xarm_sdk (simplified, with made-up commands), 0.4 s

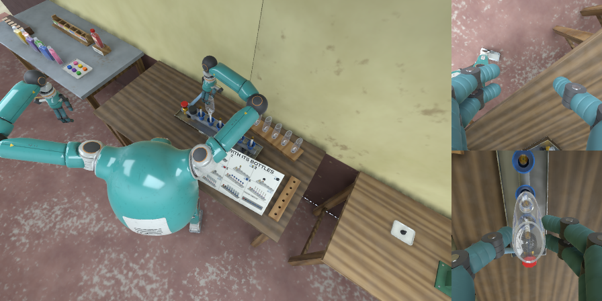R 461 -228 288, -1 3 -100, -83 55 3, 28, tips 0 -22 145, 12 23 146, -12 23 147. L 299 471 315, 0 0 -100, 97 24 0, 56, tips 0 37 145, 12 -36 147, -12 -36 147. Base. Camera -375 -317 1219, 48 -1 -88, 3 -100 3
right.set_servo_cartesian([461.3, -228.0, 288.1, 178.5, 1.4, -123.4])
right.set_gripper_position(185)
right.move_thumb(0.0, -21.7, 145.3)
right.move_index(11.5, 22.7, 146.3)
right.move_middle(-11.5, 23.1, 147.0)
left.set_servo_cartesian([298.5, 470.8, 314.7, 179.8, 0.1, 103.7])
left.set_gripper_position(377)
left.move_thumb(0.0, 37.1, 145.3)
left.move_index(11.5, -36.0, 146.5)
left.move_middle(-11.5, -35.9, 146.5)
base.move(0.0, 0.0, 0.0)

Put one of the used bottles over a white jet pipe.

right.set_servo_cartesian([461.0, -228.9, 216.5, 178.6, 1.4, -123.5])
right.set_gripper_position(85)
right.move_thumb(0.0, -12.6, 142.6)
right.move_index(11.5, 17.1, 144.7)
right.move_middle(-11.5, 14.1, 144.0)
left.set_servo_cartesian([298.5, 470.4, 314.8, 179.8, 0.0, 103.7])
left.set_gripper_position(378)
left.move_thumb(0.0, 37.4, 145.4)
left.move_index(11.5, -36.1, 146.5)
left.move_middle(-11.5, -36.0, 146.5)
